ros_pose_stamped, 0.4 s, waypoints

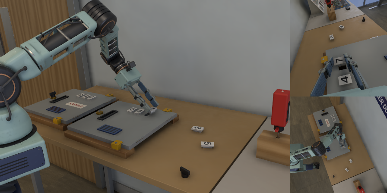R 588 123 86, 22 -67 -71, -95 -32 0, 42. Base. Camera -40 -797 533, 52 78 -34, 82 -57 -7
pose: {position: {x: 0.5878, y: 0.1230, z: 0.0863}, orientation: {x: 0.750, y: -0.539, z: 0.309, w: 0.225}}
gripper: {position: 0.0424}
base: {forward: 0.0000, left: 0.0000, turn_left: 0.000}

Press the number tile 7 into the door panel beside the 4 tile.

pose: {position: {x: 0.5824, y: 0.1322, z: 0.0843}, orientation: {x: 0.750, y: -0.539, z: 0.309, w: 0.225}}
gripper: {position: 0.0336}
